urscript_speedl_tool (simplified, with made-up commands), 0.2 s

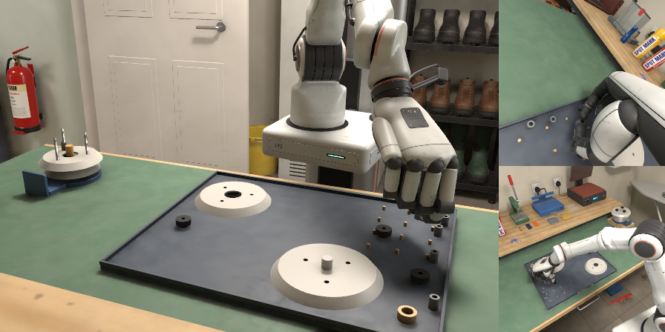R 269 385 752, -1 100 0, 25 0 -97, 0, tips 24 49 154, 26 78 157, 9 62 94, -14 59 84, -31 58 76. Base. Camera 1263, 0 36 93, 100 0 0

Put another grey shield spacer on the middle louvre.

speedl(in_tool([-0.180, -0.130, -0.051, 0.00, 0.01, -0.07]), a=5)
rq_move(255)
set_thumb([0.000, 0.000, 0.000])
set_index([0.000, 0.000, 0.000])
set_middle([0.001, 0.005, -0.010])
set_ring([0.001, 0.003, -0.007])
set_little([-0.004, 0.000, -0.005])
set_base([0.000, 0.000, 0.00])
